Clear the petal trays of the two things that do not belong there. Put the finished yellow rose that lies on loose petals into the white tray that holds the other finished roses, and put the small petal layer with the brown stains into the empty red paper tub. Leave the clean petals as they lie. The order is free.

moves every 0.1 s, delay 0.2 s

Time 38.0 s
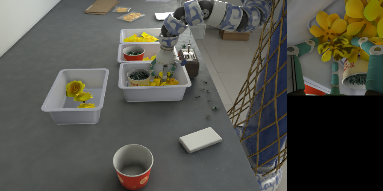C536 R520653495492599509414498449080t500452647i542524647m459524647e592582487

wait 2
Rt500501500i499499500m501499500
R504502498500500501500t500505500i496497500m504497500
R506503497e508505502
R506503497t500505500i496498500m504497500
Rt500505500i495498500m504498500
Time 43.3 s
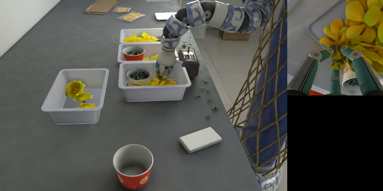C536 R521654494491599509414497449000t500495648i506505648m491506648e594584488

Rm513491492
Rt500507495i490492493m508494494
Rt500488499i507502498m493503498
Rt500468500i524512499m478512499
Rt500467499i528515499m474515500
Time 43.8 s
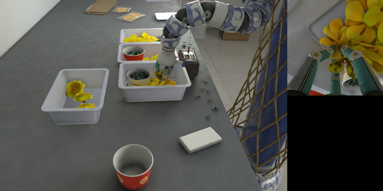C536 R521654494491599509414497449000t500494648i507505648m491506647e594584488

Rt500476499i523513500
hold
Rt500497500
hold
Rm499500500
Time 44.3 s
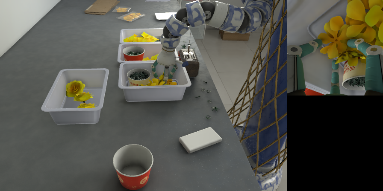C536 R521654494491599509414497449065t500459647i535520647m466520647e594584488

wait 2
R500494498501493500500t500506500i496497500m504497500
R500489496501485499500
R499486492502479498500t500506500i495497500m504498500
R498487490502478498500t500504500i495498500m504498500
R498492491502484498500t500505499i495497499m505498499
Rt500501500i498499500m502499500
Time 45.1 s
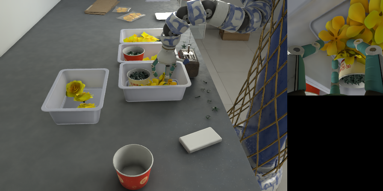C536 R521652493491599508422498438057t500465647i532518647m468518647e594583487

hold
Rt500499500
hold
R501499499500499500500t500506500i495497500m504497500
R501497499500492500500t500505500e502493497
R502496498500486499500t500505500i495497500m504498500e504488495
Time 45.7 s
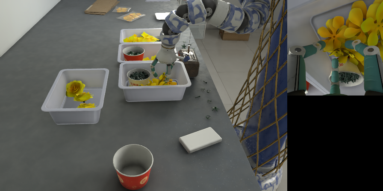C536 R521650491491599509431501428050t500467647i529517647m471517646e592583487

R502496498500487499500t500506500i495497500m504498500e502489495
Ri495497500m504498500e502494497
Rt500505500i495497500m504498500
Rt500505500i495497500m504498500
Rt500505500i495497500m504498500
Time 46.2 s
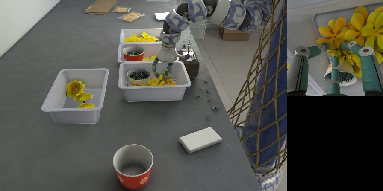C536 R521649491491599508442501419033t500477647i521512647m478513646e593580485

Rt500505500i495497500m504497500
Rt500505500i495497500m504497500
Rt500505500i495497500m504497500
Rt500505500i495497500m504498500
Rt500506500i495497500m504498500
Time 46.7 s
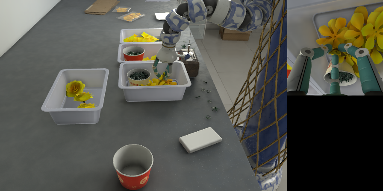C536 R521649491491599508442501419018t500485647i514508647m483509647e593580485

Rt500505500i495497500m504498500
Rt500506500i495497500m504498500
Rt500505500i495497499m505497500
Rm505497500
Rt500504499i496497499m505497500
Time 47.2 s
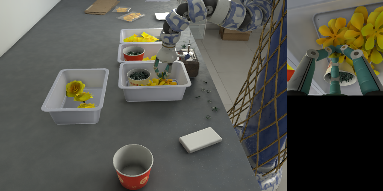C536 R521649491491599508442501419003t500493647i507504648m489506647e593580485

Rt500507499i494496499m506497499
Rm507496499
R501498500t500505497i495497497m506497497
R501492500t500510495i489493494m511493494
R501483500t500514493i484490490m516490491
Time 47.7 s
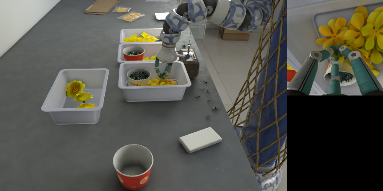C536 R521649491491599508442501419000t500494649i506504649m491506649e593580485

R500470499t500515492i483490489m517490490
R501458499e497477488
R500448500e498467484
R500444500e496461481
R501445500501500500500e494464481
